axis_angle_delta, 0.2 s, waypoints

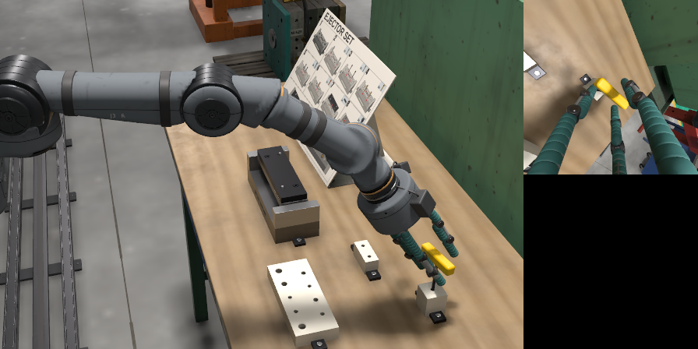R 860 -191 109, 53 -12 -84, 84 19 51, 57. Base. Camera 335 -1057 966, 19 80 -56, 97 -25 -2

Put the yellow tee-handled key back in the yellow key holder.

position: -0.4 0.1 0.7; rotation: 0.61 -0.14 -0.78 0.1
base: 0.0 0.0 0.0
